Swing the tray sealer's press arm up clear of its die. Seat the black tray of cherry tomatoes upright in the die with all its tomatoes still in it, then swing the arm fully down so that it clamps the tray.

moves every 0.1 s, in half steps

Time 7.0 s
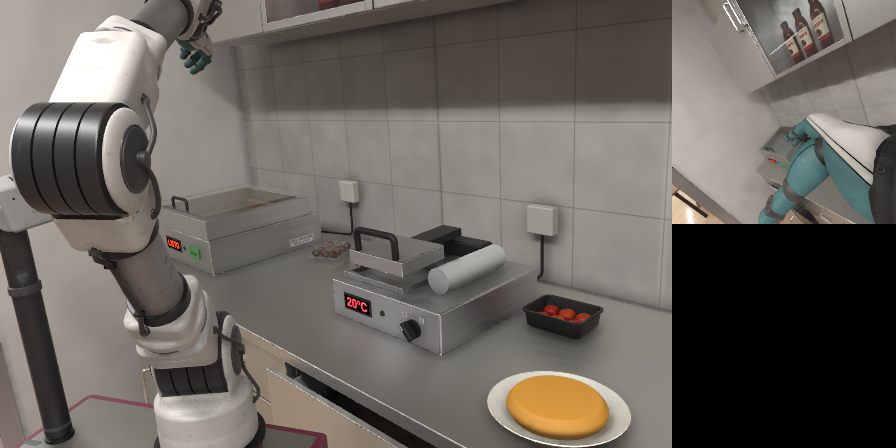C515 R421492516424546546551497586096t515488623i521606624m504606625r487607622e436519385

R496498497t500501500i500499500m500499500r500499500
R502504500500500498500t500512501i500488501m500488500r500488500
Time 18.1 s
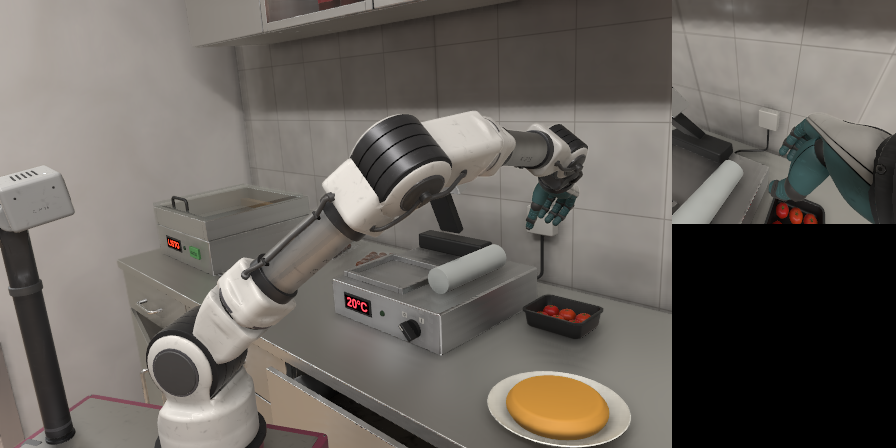C515 R594588536475588541573490567040t516520625i521575625m504574625r488575622e516536433

R538594483498502512500
R531592485498502510500
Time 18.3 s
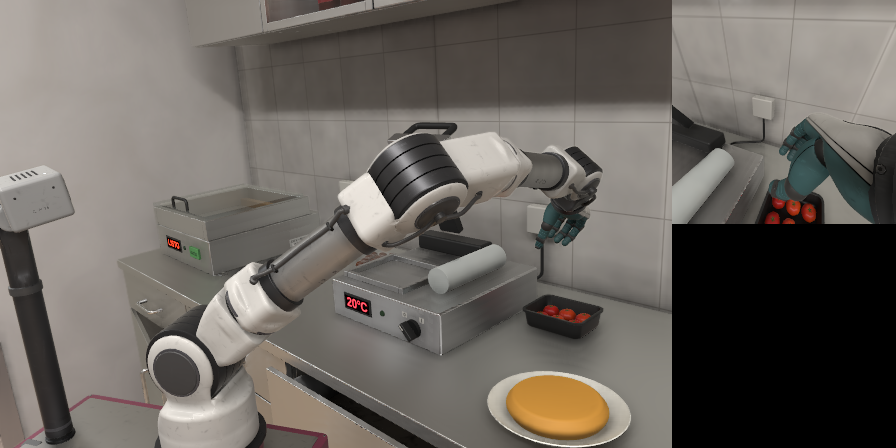C515 R599598534471587540574494567040t516520625i521575625m504574625r488575622e521543434

R523592488499502508500
R512584492
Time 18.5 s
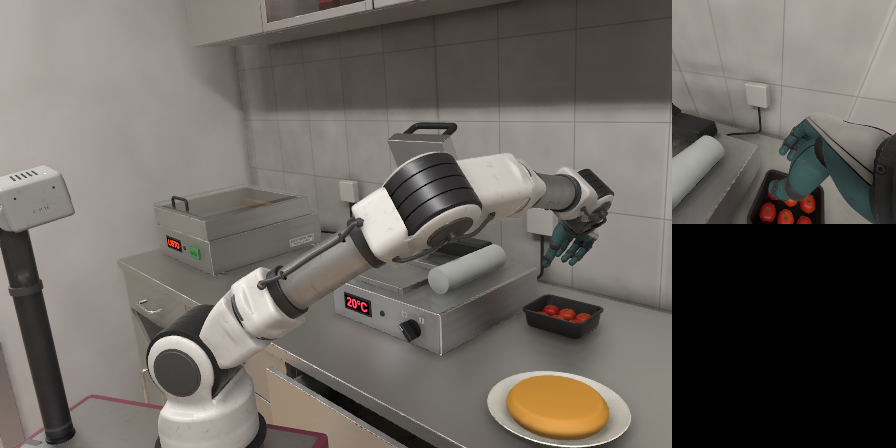C515 R601608533469586540575496566040t516520625i521575625m504574625r488575622e524549433

R505576497500500502500
R500558498
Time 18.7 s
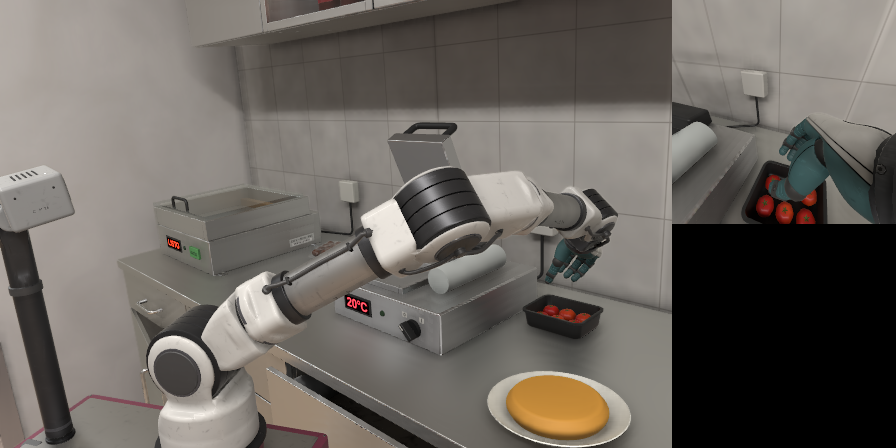C515 R602617532468586540575497566040t516520625i521575625m504574625r488575622e527553433

R498538498
R498516498
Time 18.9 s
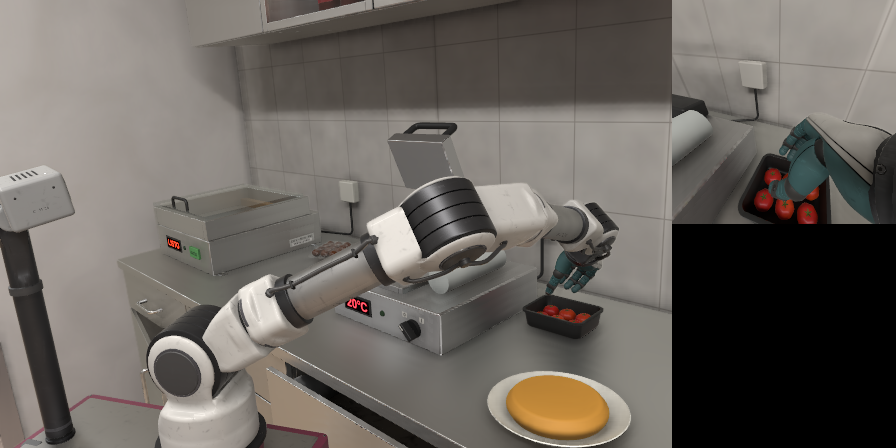C515 R602622532468586540575497566040t516520625i521575625m504574625r488575622e528556433

hold
R498496500
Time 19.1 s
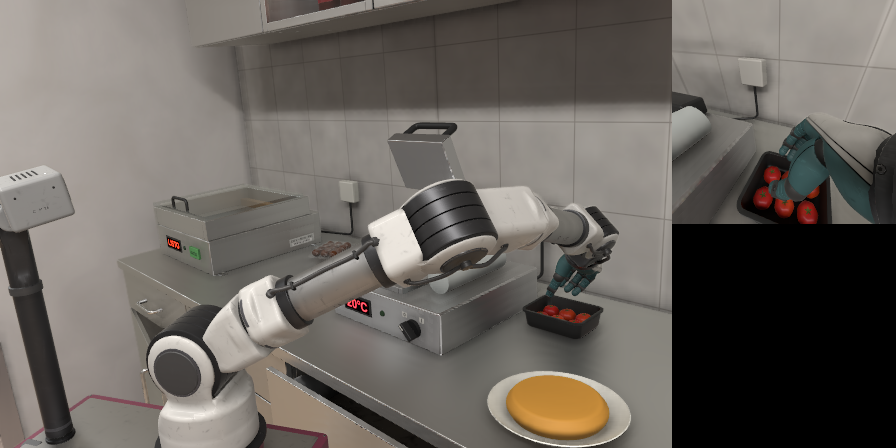C515 R602622532468586540575497566040t516520625i521575625m504574625r488575622e528556432

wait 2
Rt499493501i500509500m500504500
Rt498475500i500527497m500518500r499510500
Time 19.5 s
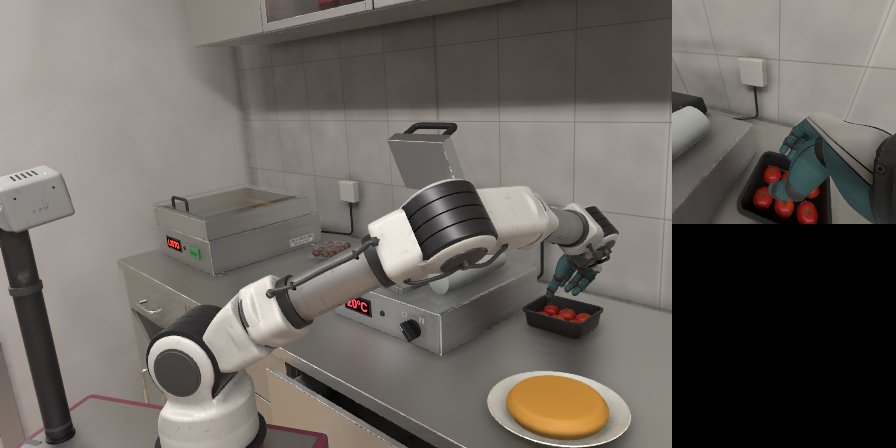C515 R602622532468586540575497566047t515516625i521580625m504576625r488575622e528556433

Rt499459492i500542489m500537493r499526498
Rt501454482i500540486m500544487r500545488
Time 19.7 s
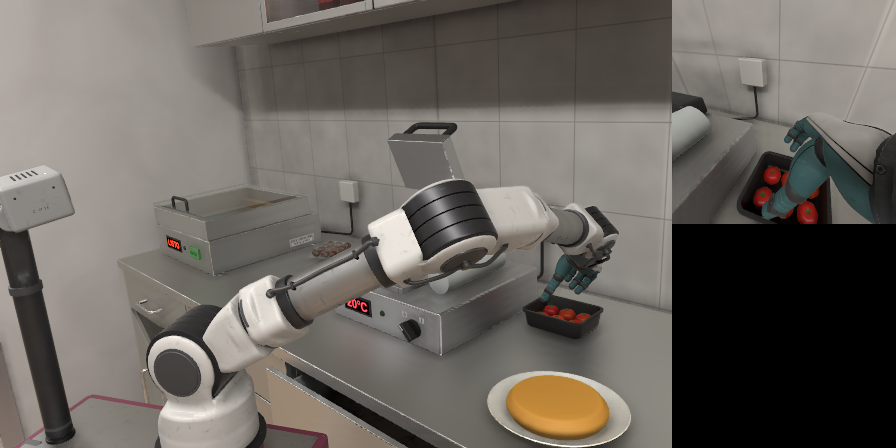C515 R602622532468586540575497566085t514497625i521600622m504592625r487586622e528556433

Rt500468482i500530484m500537484r500542484
Rt499483487i500515490r501528486
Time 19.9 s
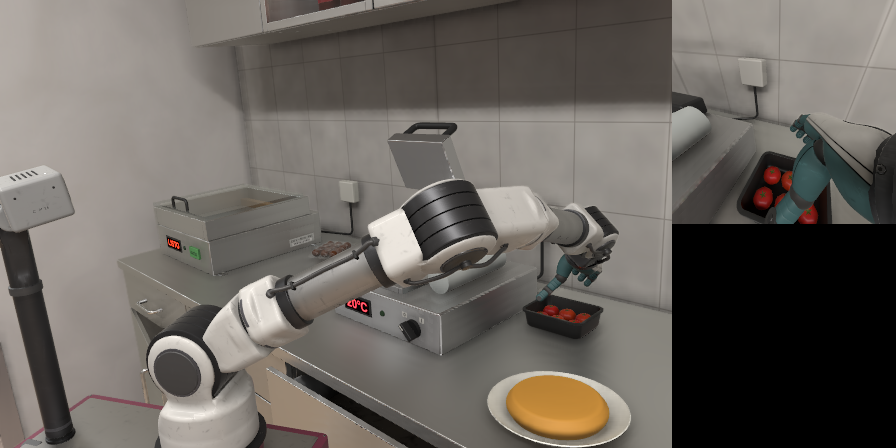C515 R602622532468586540575497566096t515467610i521626610m504625612r487622610e528556433

Rt500495494m500510494r500512492
Rr500505496
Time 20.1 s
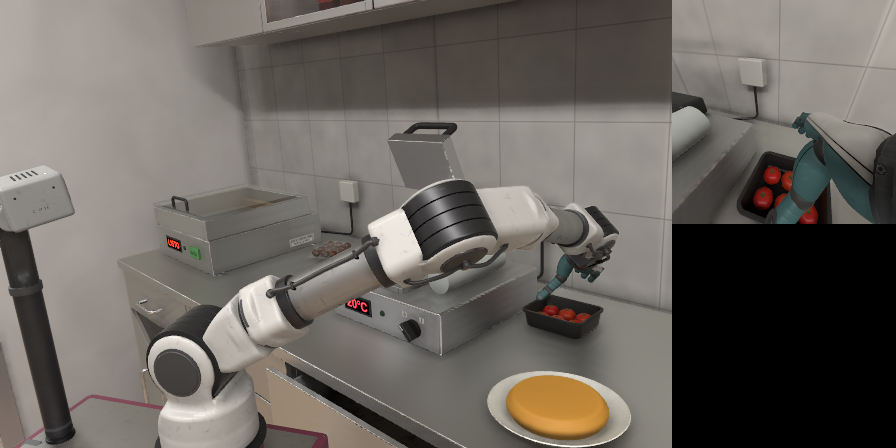C515 R602622532468586540575497566096t515464606i521629607m504630609r488629605e528556433

R496498497t501503503i500495505m500494505r500496504
R499510494t500511509i500489509m500489509r500490509
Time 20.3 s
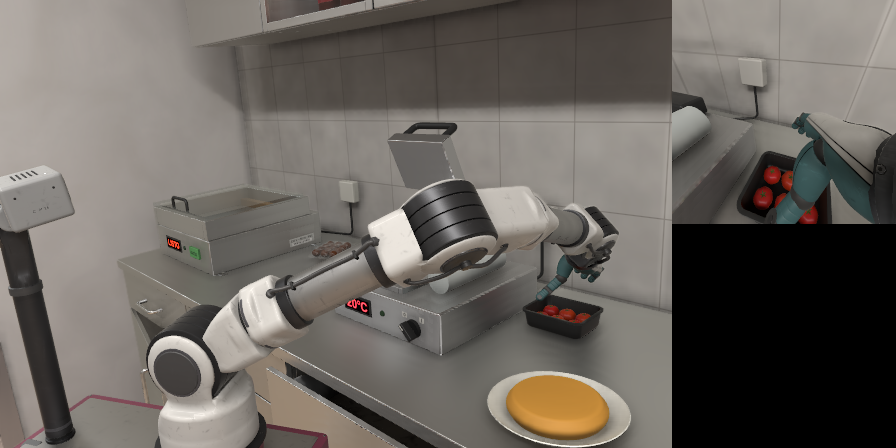C515 R602622532468586540575497566096t515464607i521629608m504629610r488629606e528556432

R500524490500502500500t500508507i500497502m500498501r500495505
R500536490t500500501i500496503m500497503r500497503e509518498
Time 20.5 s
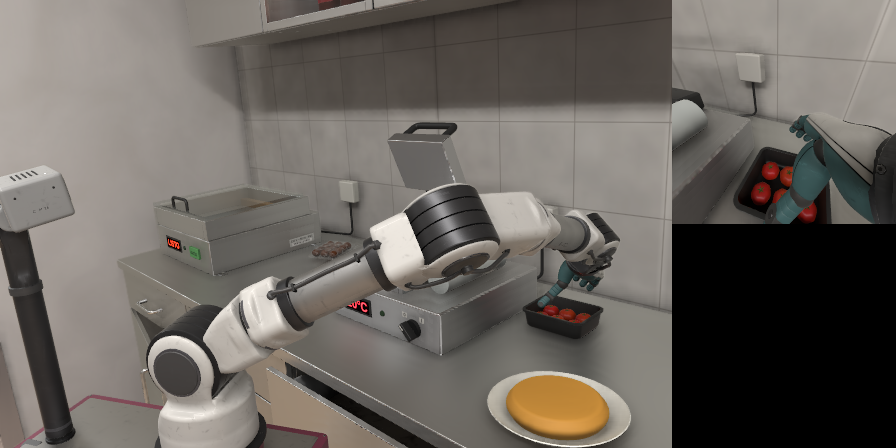C515 R603626531468586540575497566096t515472613i521623612m504624614r488623612e529557432

R497542495t500499500i500497503m500497502r500498502e510522500
R496540499t500501500i500497503r500497502e510524500
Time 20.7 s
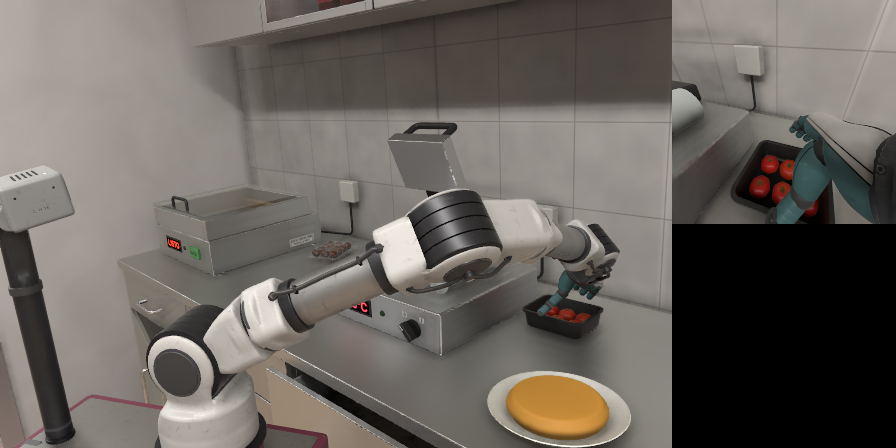C515 R603631531468586540575498566096t515470613i521621615m504621616r488622613e530559432

R498530498t500503502i500497502m500497502e510522500
R498516498t500503502e506514499
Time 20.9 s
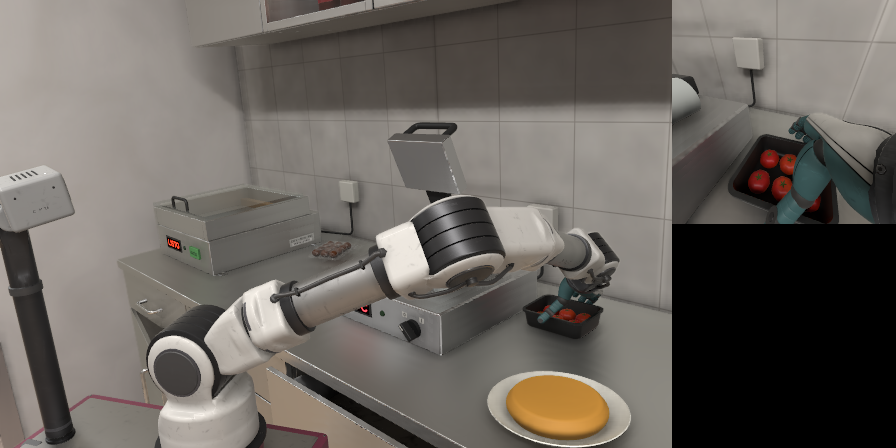C515 R603634531468586540575498566096t515472614i521619616m504620617r488620614e531561431

Re504506501
Rt500502501
Rt500507503i500493503m500496501
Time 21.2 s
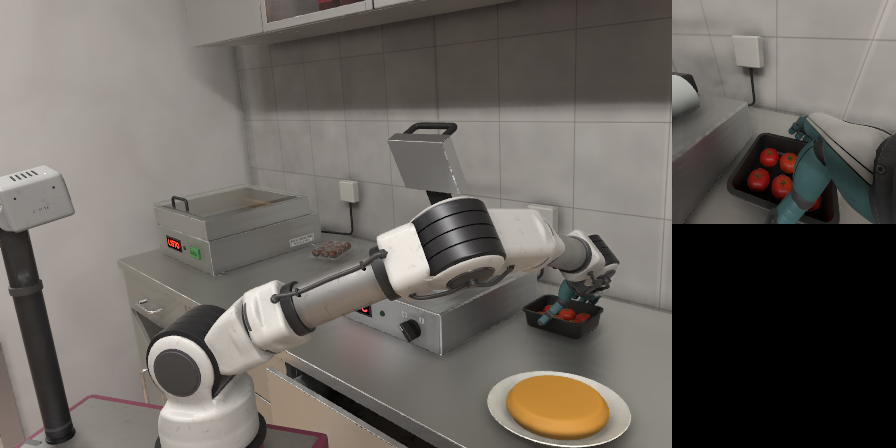C515 R603635531468586540575498566096t515474615i521619616m504619617r488620614e531562431

Rt500501500i500500501m501500500
Ri500501500m500501500
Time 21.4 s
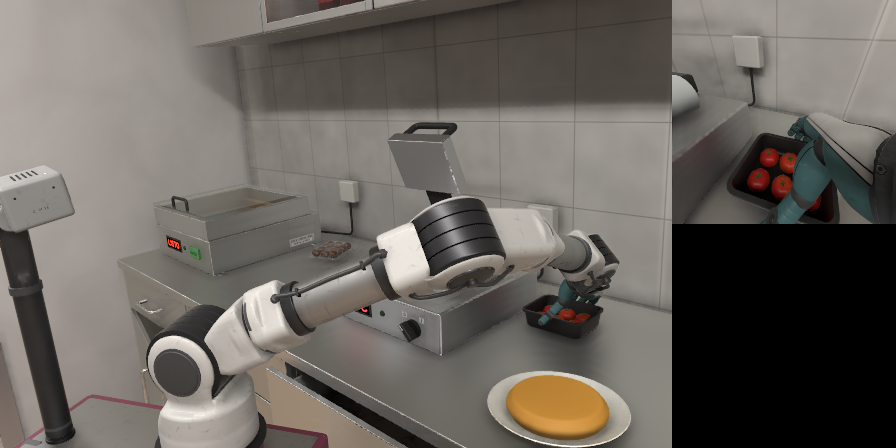C515 R603634531468586540575498566096t515478617i521615618m504617618r488620614e531562431

Rt500501501i500498502m500497503r500495504
Rt500503502i500494503
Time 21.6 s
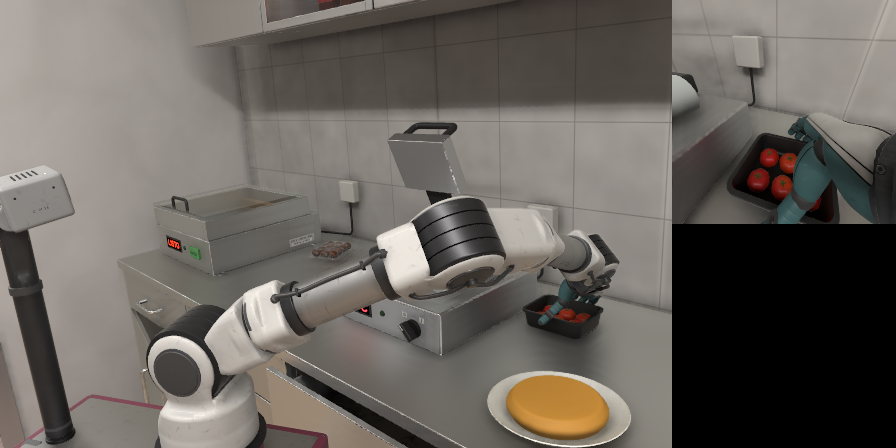C515 R603634531468586540575498566096t515476616i521617617m504618618r488619614e531562431

Rt500504503i500494504m500495504r500494504
Rt500503502i500496503m500495503r500493504
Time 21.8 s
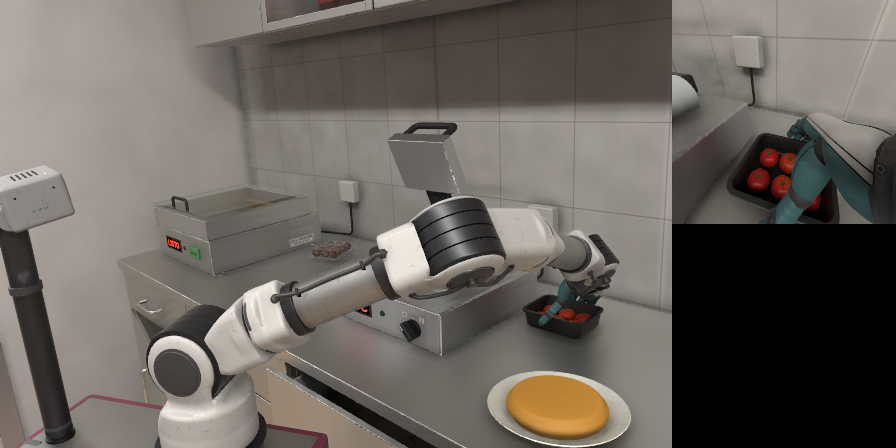C515 R603634531468586540575497566096t515479618i521613620m504615621r488615617e531562431

Ri500496502m500494503r500493503
Rt500502501i500494503m500494503r500494503
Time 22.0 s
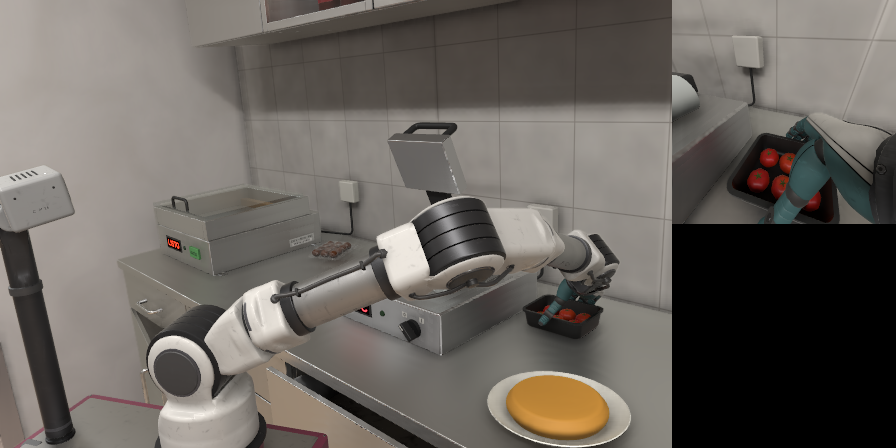C515 R603634531468586540575497566096t515481619i521611622m504611623r488610620e531562431

Rt500502501i500494503m500495502r500495502
Rt500505502m500495501r500496501
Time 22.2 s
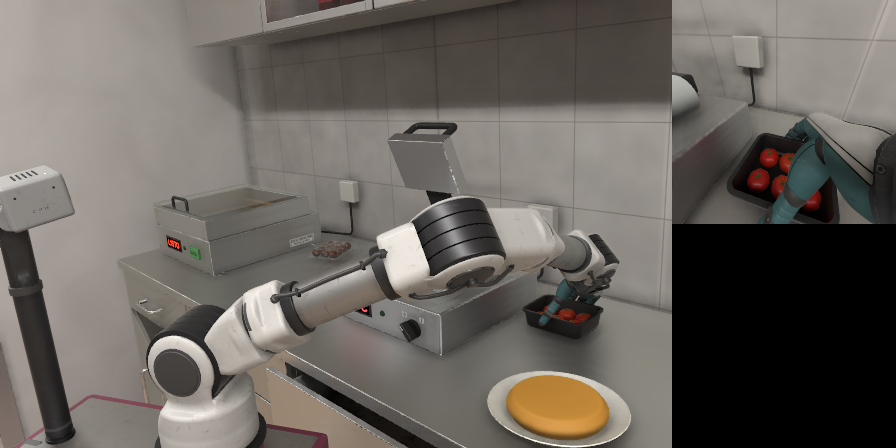C515 R603634531468586540575497566096t515482620i521607623m504608625r488607621e531562431

Rt500504503i500496502m500495501r500496500
Rt500504502i501500500r500495500
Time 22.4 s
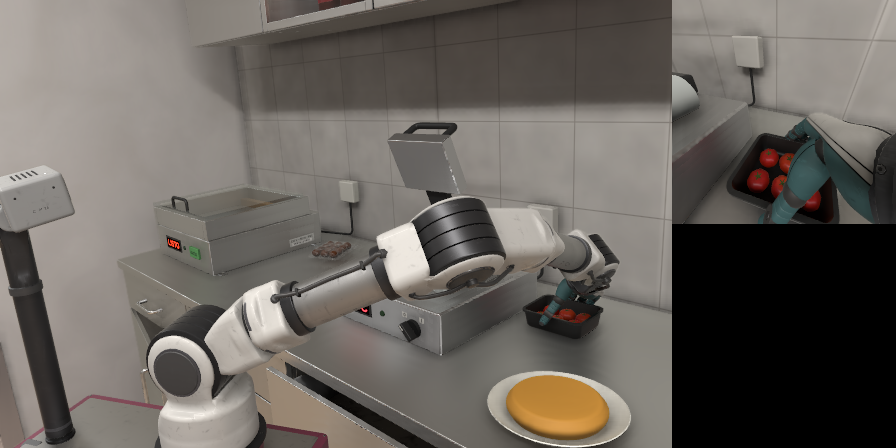C515 R603634531468586540576497566096t515485621i521606624m504605625r488604622e531562431

Rt500504502i500501500m500494500r500495500
Rt500505502i500501500r500495500
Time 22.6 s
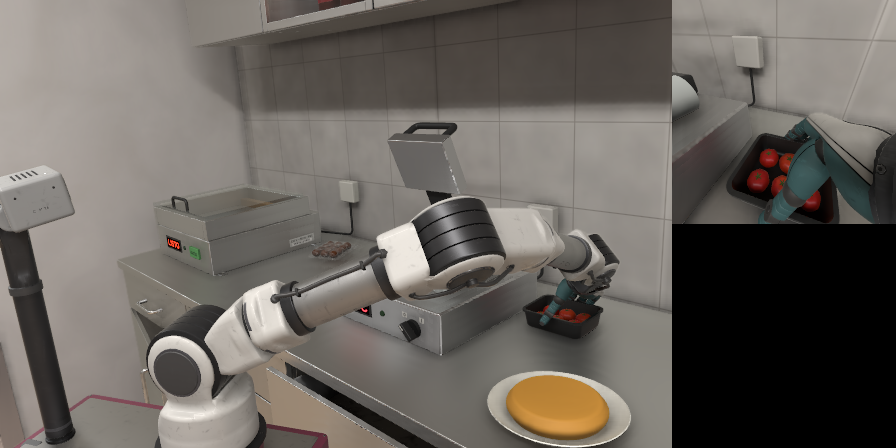C515 R603634531468586540576497566096t515487622i521606624m504602625r488601621e531562431

Rm500495500r500499500
Rt500502501i500498501m500499501r500499500
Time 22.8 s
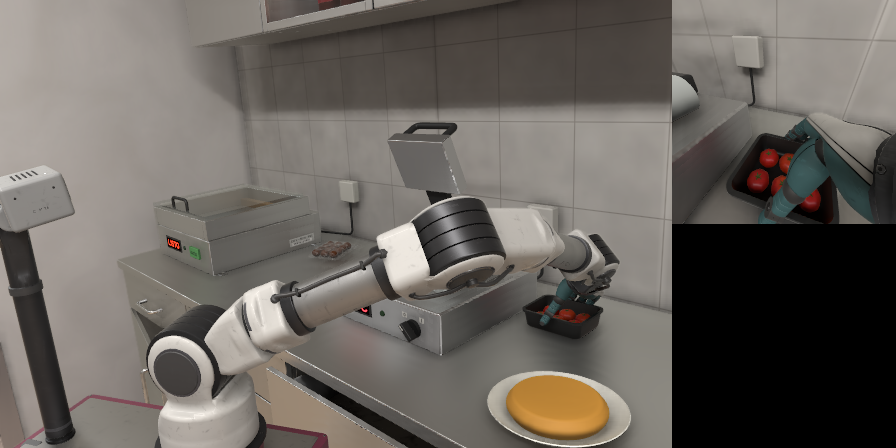C515 R603634531468586540575498566096t515487623i521606624m504601625r488601621e531562431

Rt500507502i500496502m500498501r500498500
Rt500511503i500493502m500497500
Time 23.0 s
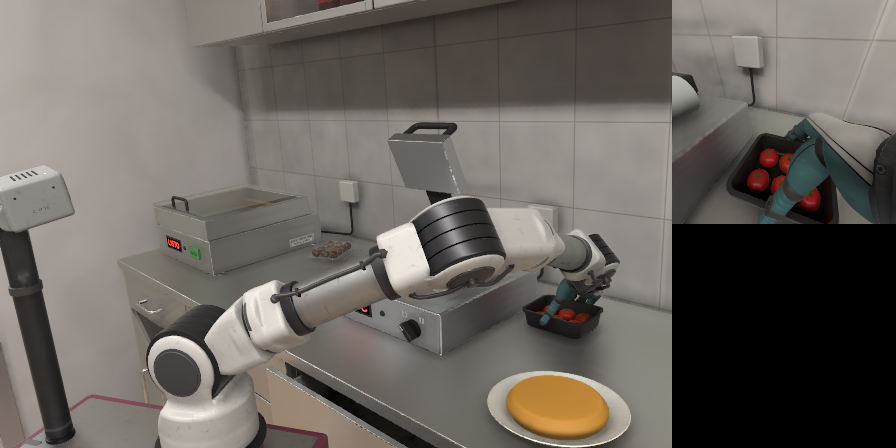C515 R603634531468586540575498566096t515487622i521605624m504601626r488600621e531562431

R498490500t500513503m500496500
R496478499r500497501
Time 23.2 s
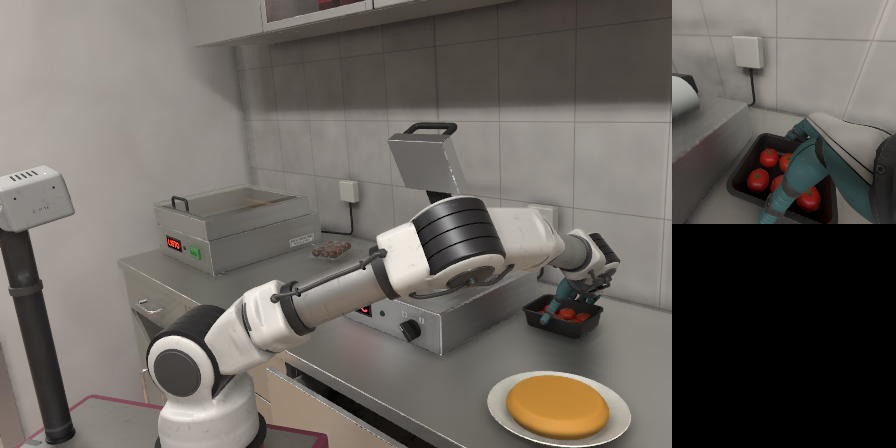C515 R603634531468586540575498566096t515487622i521604625m504601625r488600621e531561431

R496462499i500496501
R496450497
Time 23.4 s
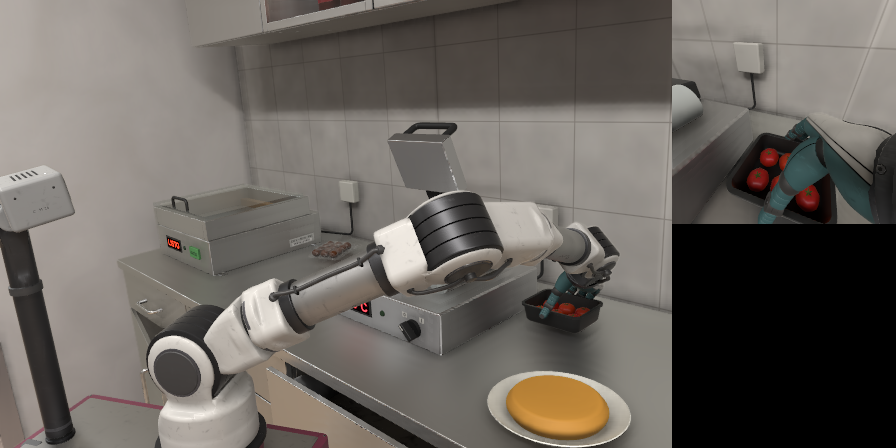C515 R603630531468586540575498566096t516488623i521605624m504601625r488600621e530560431

R498450498t499511503
R498458500
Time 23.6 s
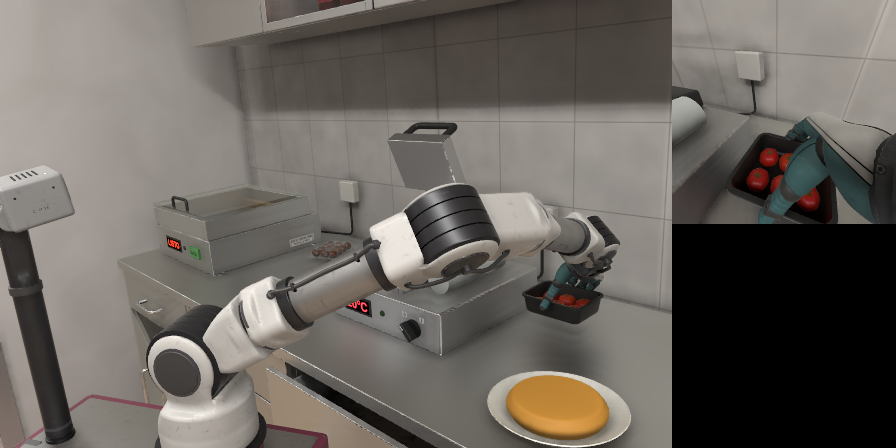C515 R603625531468586540576497566096t516489623i521604624m504601625r488600621e529557432

R498472500
hold
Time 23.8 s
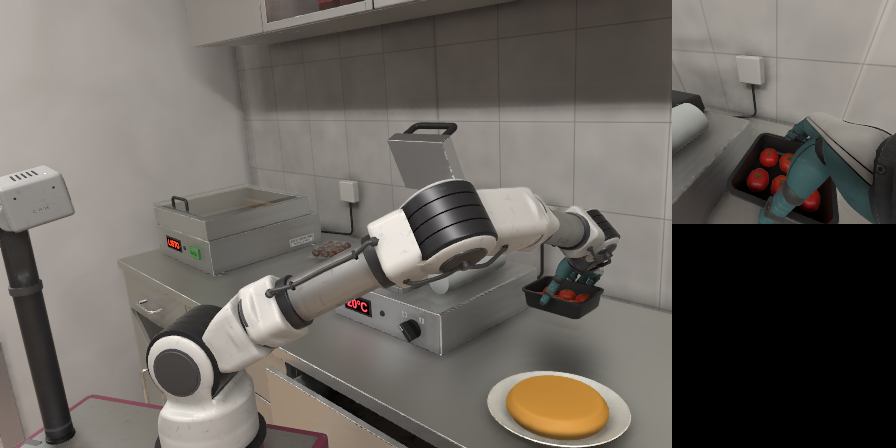C515 R603624531468586540576498566096t515490623i521604624m504601625r488600621e528556432

hold
R498494500
hold
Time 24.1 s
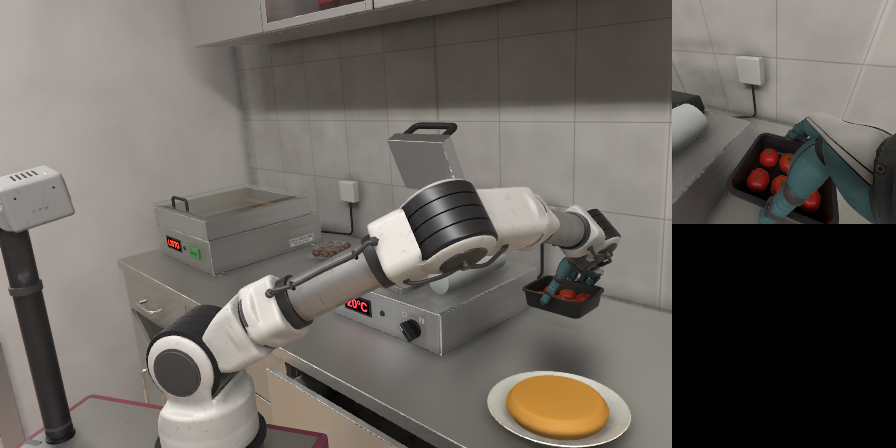C515 R603623531468586540575498566096t515490623i521604624m504601625r487600621e528556432

R492488497t498509502i499495502m500495500
R487476496
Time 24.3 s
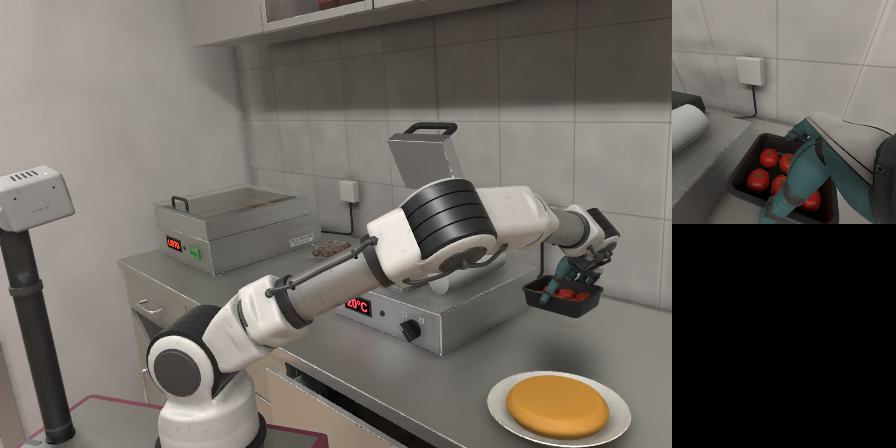C515 R603623531468586540575498566096t515490623i521604625m504601625r487600621e528556432

R477456492
R468438488
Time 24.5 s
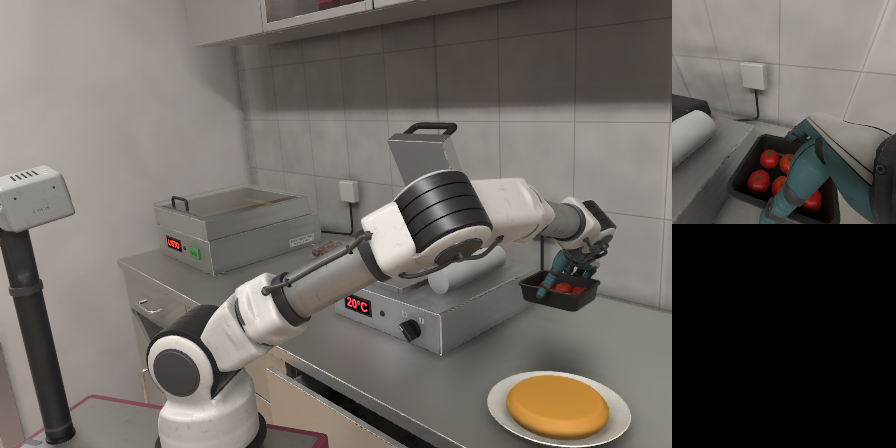C515 R600618530468586540575497566096t514489623i521604625m504600625r487600622e526553431

R459424482
R452412485
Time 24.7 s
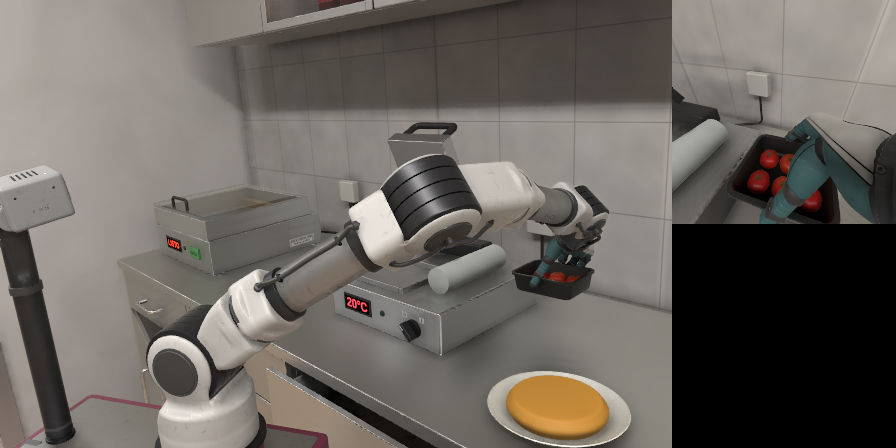C515 R596610528468586540576497565096t514489623i521604625m504600625r487600622e522547428

R441408489e448432484
R429412497e441430489
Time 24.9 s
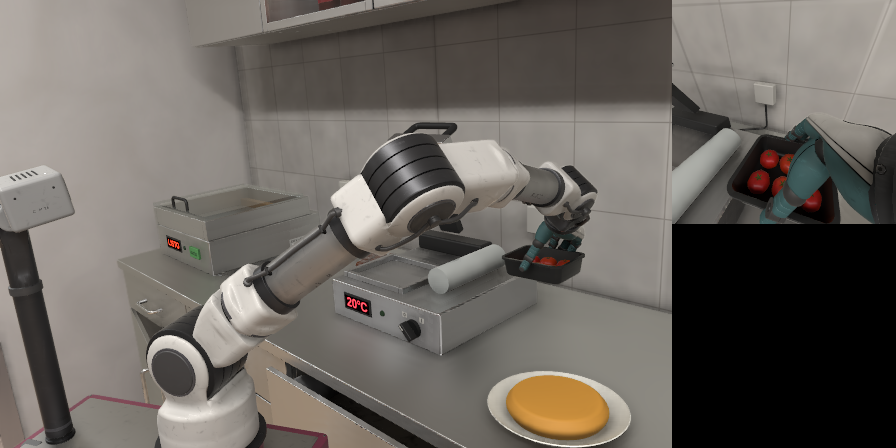C515 R590601528468586540576497565096t514489623i521604625m504600625r487600622e517540426

R421424510e442434493
R412440525e443440500
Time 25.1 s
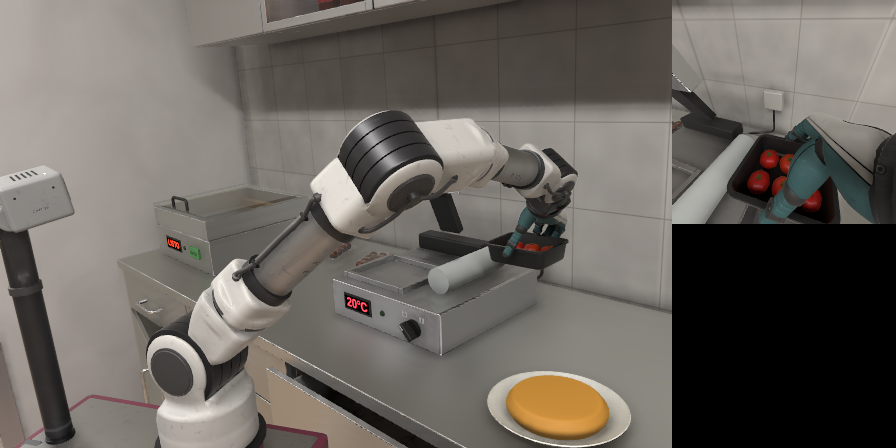C515 R581594529468586540576497565096t514489623i521604625m504600625r487600622e510533426

R408460538e448446509
R406478548
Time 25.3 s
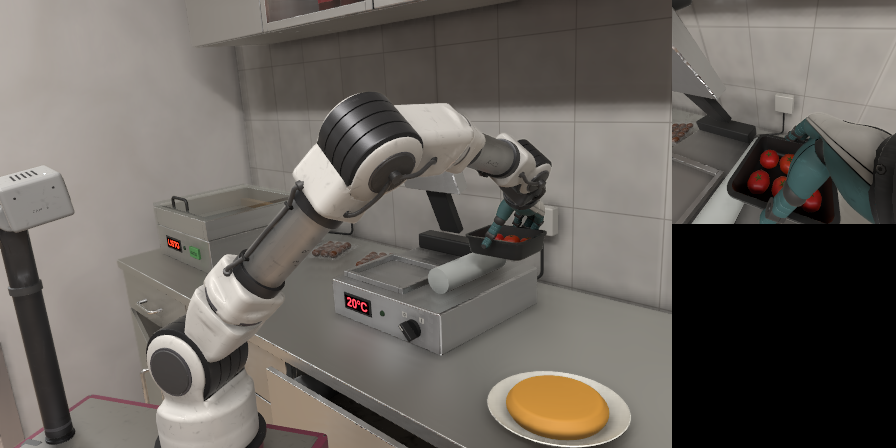C515 R572591534468586540576497565096t514489623i521604625m504600625r487600622e505527426

R405488552t501509502i500496501
R404492558
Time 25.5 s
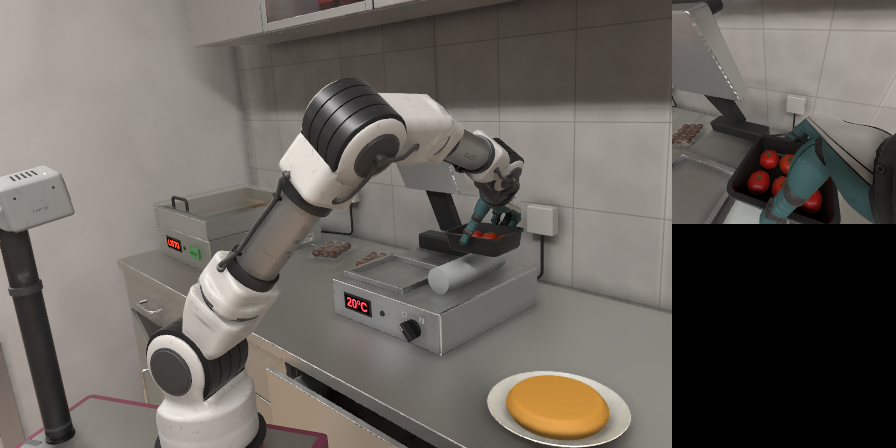C515 R563590539468586540576497565096t514488623i521604625m504600625r487600622e500522429

R406494556
R404496558
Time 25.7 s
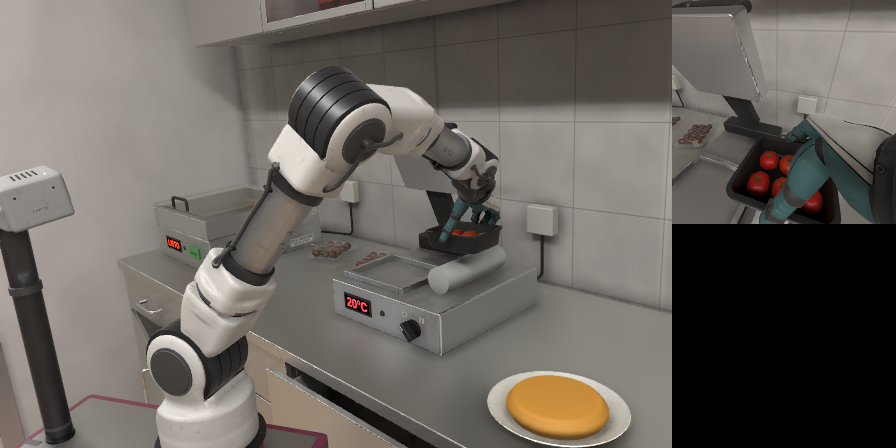C515 R553590545468586540576497565096t514488623i521603625m504599625r487599622e496518432

R404496558t500511503i500498501m501498501r500499500
R408496556
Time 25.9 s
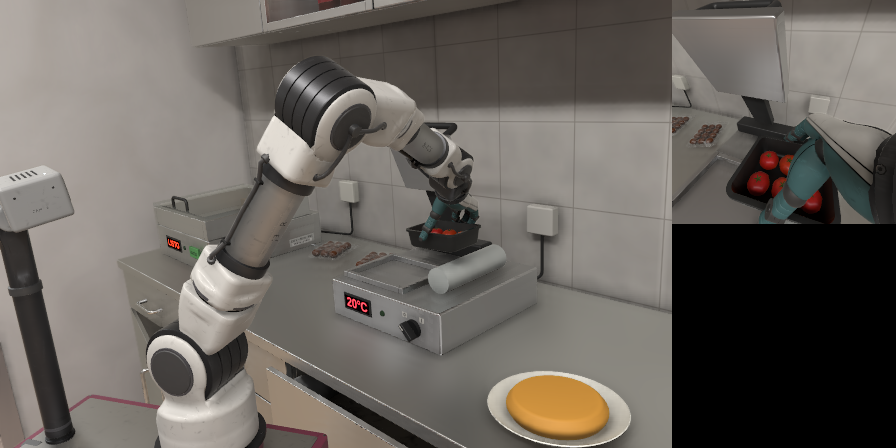C515 R544590551468586540576497565096t514488623i521603625m504600626r487599622e492515435

R406498558
R406498556
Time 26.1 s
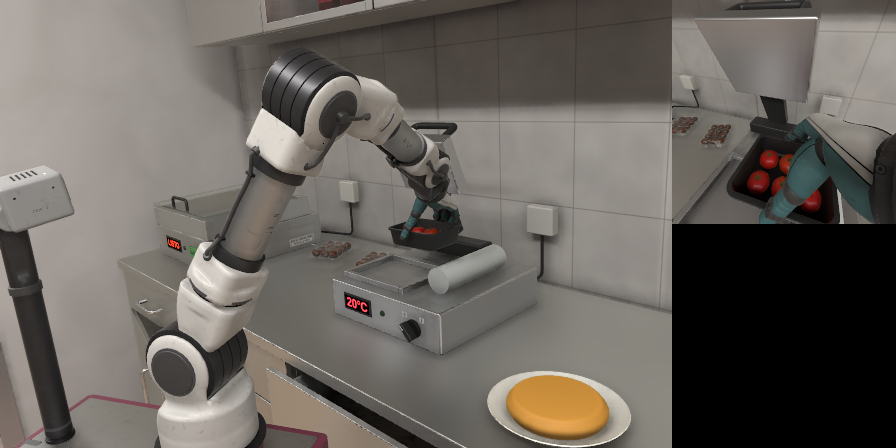C515 R534591557468586540576498565096t514489623i521604625m504600626r487600622e488512440

R415510552
R431526544
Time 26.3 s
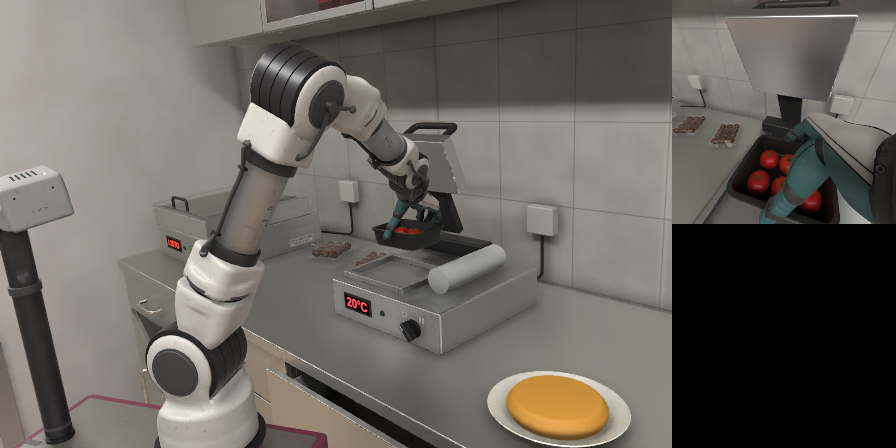C515 R526592563468586540576498566096t514489623i521604625m504600626r487600622e484509444

R449546535
R469558523
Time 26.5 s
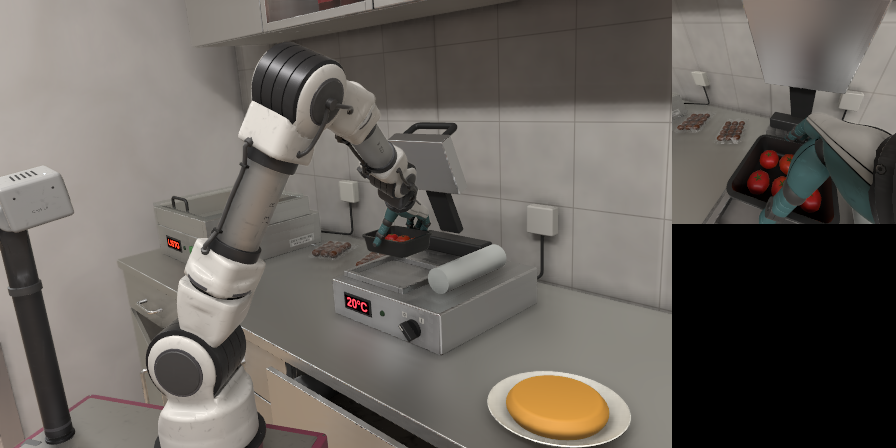C515 R522598566468586540576497566096t514489623i521604625m504600626r487600622e484509449

R488558512
R497552506
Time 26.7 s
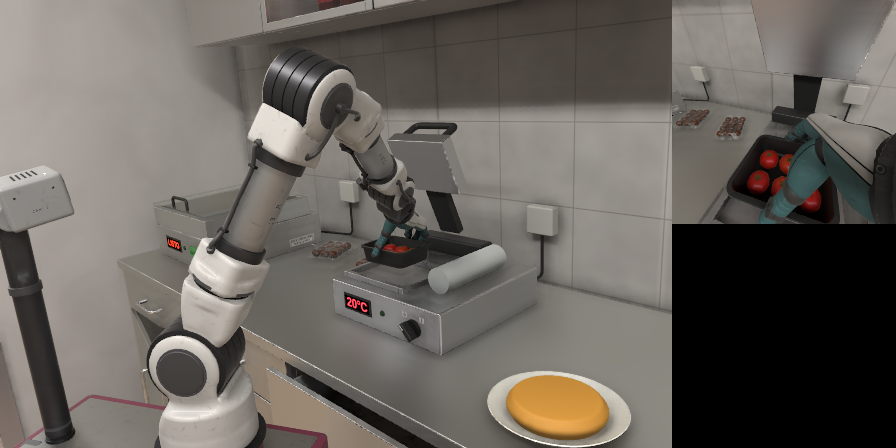C515 R521604567468586540575498566096t514489623i521604625m504600626r487600622e487510451

R500544502
R500532500
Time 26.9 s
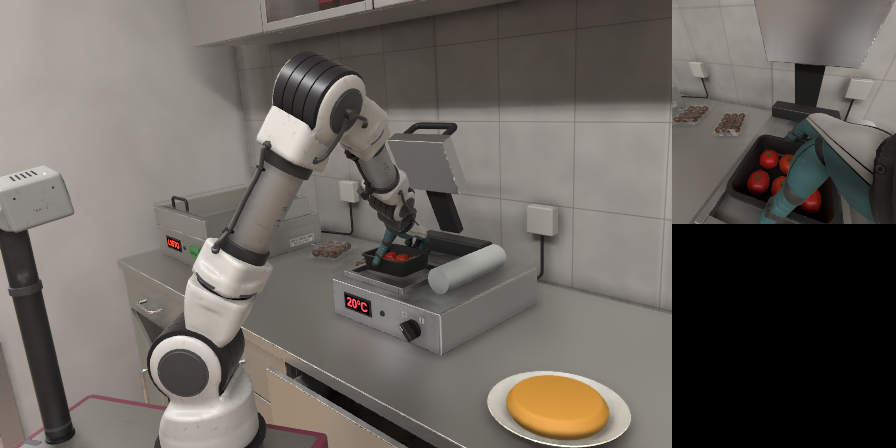C515 R522609568468586540575498566096t514489623i521604625m504600626r487600622e490512453

R498520500
R498514500
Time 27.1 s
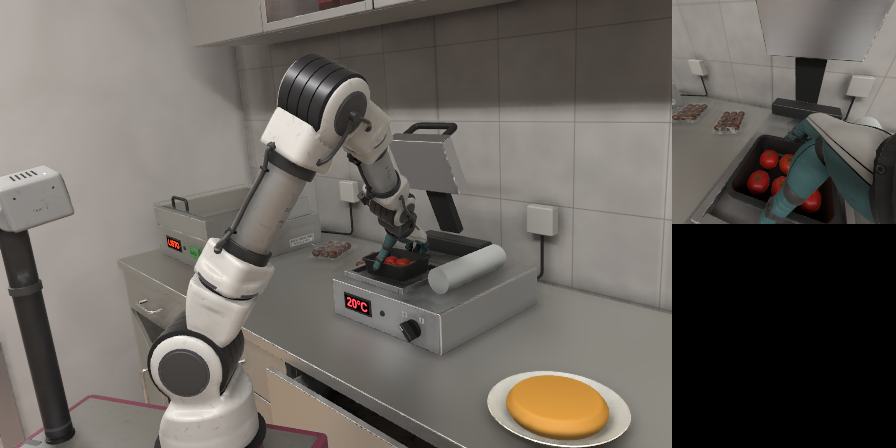C515 R521611568468586540575498566096t514489623i521604625m504600626r487600622e491513454

R498508498500502500500
R498502498
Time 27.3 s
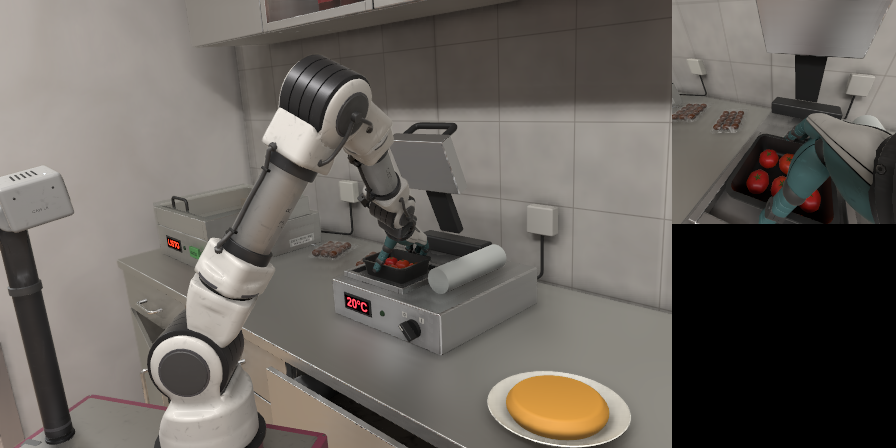C515 R522612568468586541576497565096t515488623i522604625m505600626r488600621e492513455

hold
hold
R496500497500500500500t500505502i499498501m500498500r500499500
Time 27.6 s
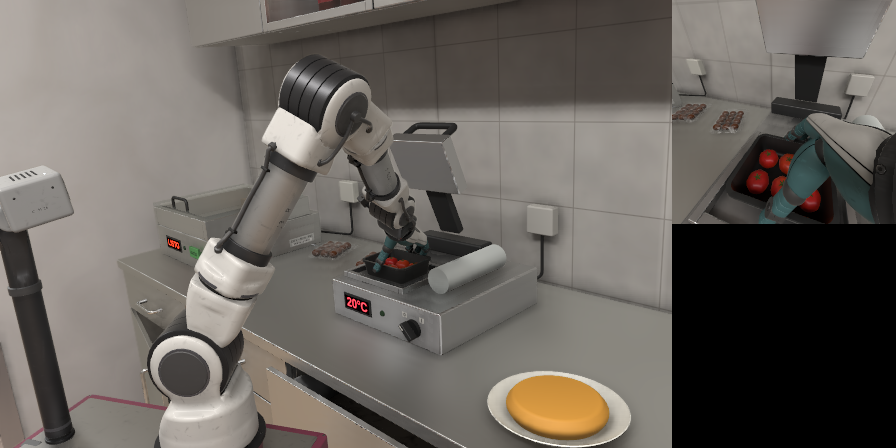C515 R522612568468586541576497565096t515488623i522604625m505600626r488600621e492513455

R496496497t499500500i500501500m499500500r499500500
R498484498t500498499i500502499m500502500r500502500
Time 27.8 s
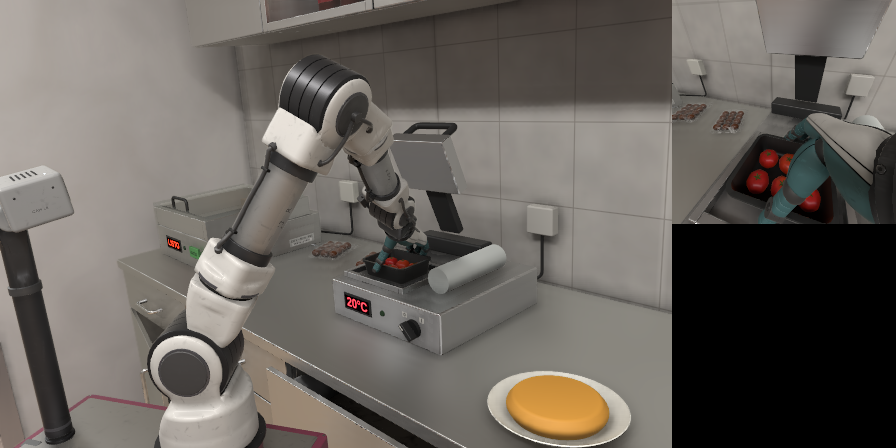C515 R522612568468586541576497565096t515487623i522605625m505601626r488600621e492513454

R496468497t500497499i500504498m500504500r500504500
R492448497t500493496i500511494m500511496r500513496
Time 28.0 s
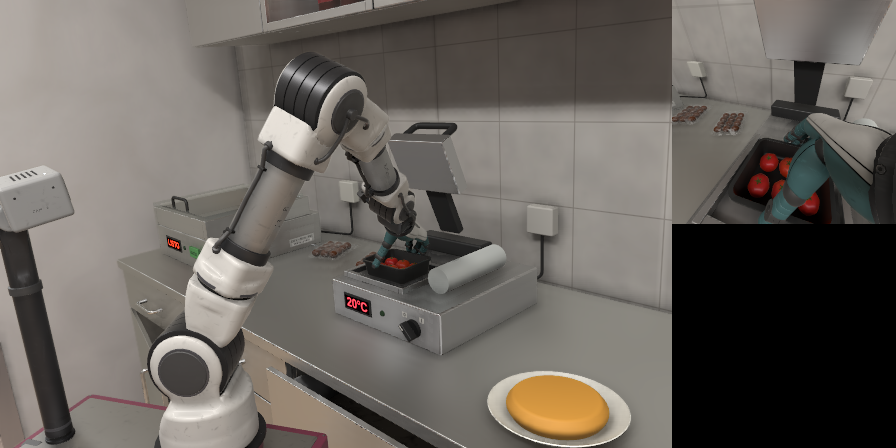C515 R521608568468586541576497565096t515485622i521604625m504604626r488603621e490512454

R489438494t500488493i500511494m500514493r500516493
R489444492t497491494i500509494m500513493r500512495
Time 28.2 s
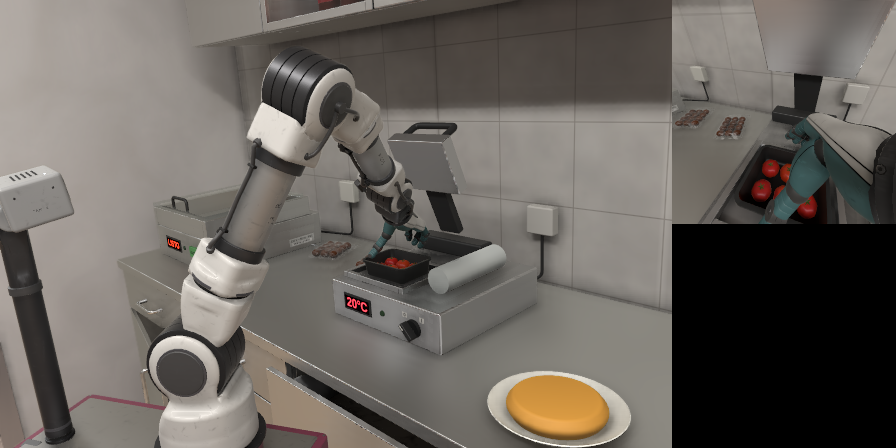C515 R521602567469586541576497565096t515477617i521611622m504613621r487615617e486510452

R490460490t499495497i500508495r500507496
R491480494t501498499i500506495
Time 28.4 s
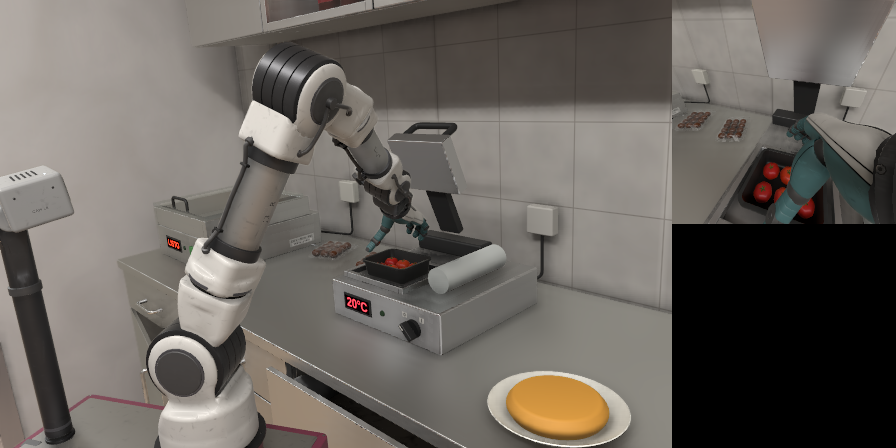C515 R520599566468586541576497565096t513475617i521615619m504618618r487618615e484509450

R494490497i500504497
Rt501501500
